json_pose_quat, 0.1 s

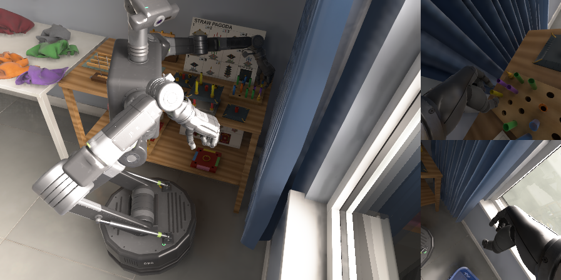R 207 -336 1128, 0 0 -100, 100 9 0, 23, tips 15 20 125, 15 73 125, 7 44 74, -10 40 66, -22 39 59. L 622 382 834, 0 0 -100, -62 79 0, 17, tips 15 -24 124, 15 -70 125, 7 -44 74, -10 -40 66, -21 -39 59. Base. Camera 105 -950 1757, 14 70 -70, 99 -12 8
{"right": {"position": [0.207, -0.336, 1.128], "rotation": [0.002, 0.676, 0.737, -0.001], "gripper": 0.023, "thumb": [0.015, 0.020, 0.125], "index": [0.015, 0.073, 0.125], "middle": [0.007, 0.044, 0.074], "ring": [-0.010, 0.040, 0.066], "little": [-0.022, 0.039, 0.059]}, "left": {"position": [0.622, 0.382, 0.834], "rotation": [0.002, 0.325, -0.946, -0.001], "gripper": 0.017, "thumb": [0.015, -0.024, 0.124], "index": [0.015, -0.070, 0.125], "middle": [0.007, -0.044, 0.074], "ring": [-0.010, -0.040, 0.066], "little": [-0.021, -0.039, 0.059]}, "base": [0.000, 0.000, 0.000]}

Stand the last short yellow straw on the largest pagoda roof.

{"right": {"rotation": [0.002, 0.676, 0.737, 0.000], "index": [0.015, 0.074, 0.125], "little": [-0.021, 0.039, 0.059]}, "left": {"position": [0.623, 0.382, 0.831], "gripper": 0.013, "thumb": [0.015, -0.027, 0.124], "index": [0.015, -0.066, 0.125], "ring": [-0.010, -0.040, 0.065], "little": [-0.022, -0.039, 0.060]}}
